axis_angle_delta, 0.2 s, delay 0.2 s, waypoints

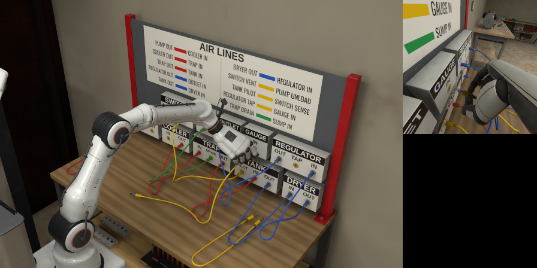R 784 -212 209, 46 -4 -89, -9 -100 0, 0, tips 26 52 155, 27 80 157, 9 64 89, -14 62 79, -31 59 72. Base. Camera -508 -981 1251, 67 52 -53, 62 -79 0

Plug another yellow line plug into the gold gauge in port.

position: 0.0 -0.1 0.2; rotation: -0.95 -0.31 0.04 0.2; gripper: 0.1; thumb: 0.1 0.7 -0.3; index: 0.0 -0.6 -0.3; middle: 0.0 0.0 0.0; ring: 0.0 0.0 0.0; little: 0.1 0.0 0.1
base: 0.0 -0.1 0.0
